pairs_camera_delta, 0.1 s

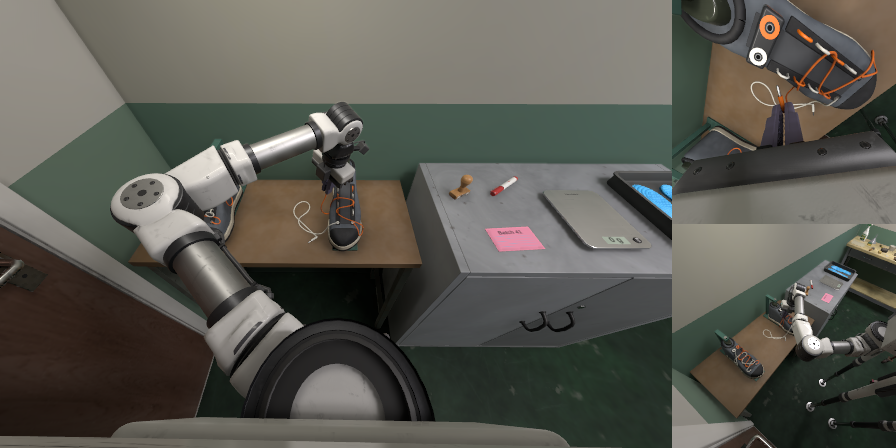R -26 -105 662, -19 47 87, 68 70 -23, 5. Base. Camera 602, 0 -63 -77

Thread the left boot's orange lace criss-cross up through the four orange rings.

position x=+21 y=-1 z=+7 rotation rx=+1.6 ry=+3.9 rz=+18.4 grip=-5 | base forward=+0 left=+0 turn_left=+0.0
